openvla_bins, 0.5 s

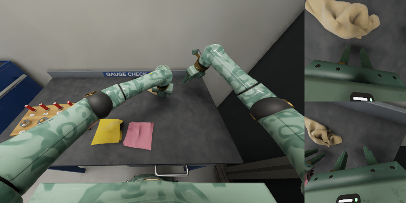R 220 -139 631, -19 32 93, 86 -40 31, 49. L 60 -38 648, 5 38 92, 98 17 -13, 29. Base. Head 0 52. Camera 1343, 0 -62 -79

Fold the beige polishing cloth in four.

128 128 128 128 128 128 115 127 131 131 128 128 128 68 128 128 128 128 128
